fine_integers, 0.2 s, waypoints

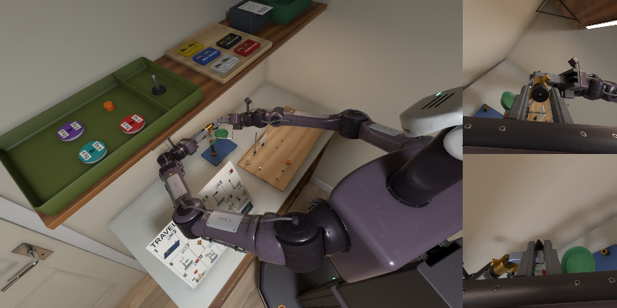R 735 162 217, 64 68 -35, 29 -64 -71, 12. L 688 270 234, 42 -91 0, -74 -34 59, 31. Base. Camera 15 390 988, 55 -20 -81, -41 -91 -5
73477,16249,21676,-20539,499,-9505,1235,68822,26959,23445,16221,-4246,10625,3083,0,0,0

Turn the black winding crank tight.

73466,16190,21663,-20547,556,-9422,44,68485,27759,23517,16156,-336,7060,3082,-3,9,-9
